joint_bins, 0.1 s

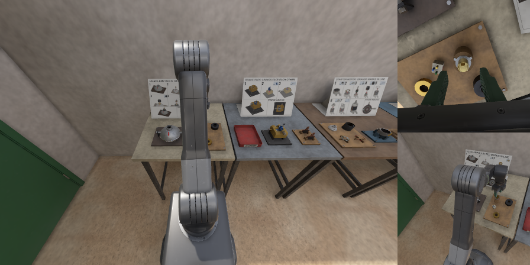R joints -3 45 73 0 62 -67, 628 -33 980, 0 0 -100, 94 -34 0, 47. Torso joints 493. Camera -86 -1 1537, 71 -1 -71, -1 -100 0

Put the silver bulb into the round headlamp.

128 131 130 128 123 128 110 128
